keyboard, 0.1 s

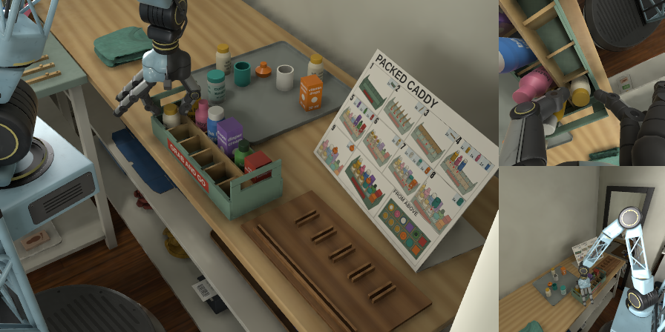R -201 880 1207, -5 100 4, -100 -4 -7, 43, tips 0 -34 176, 30 123 158, 0 32 177, -30 122 159. Base. Camera 1778, 0 67 75, 100 0 0

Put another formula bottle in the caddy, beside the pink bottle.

> x1 index 0 1 -1
